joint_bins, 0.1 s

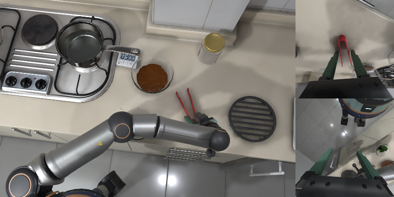R joints 148 29 -106 95 -39 101 -116, 330 -116 285, 0 0 -100, 0 100 0, 80. L joints 100 -4 -115 48 -94 93 -61, 588 116 17, 19 50 -85, -94 35 -1, 41. Torso joints 296. Camera 305 39 976, 19 24 -95, 79 -62 0

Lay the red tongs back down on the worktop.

128 128 128 128 128 128 128 255 128 128 128 128 128 128 128 154 128
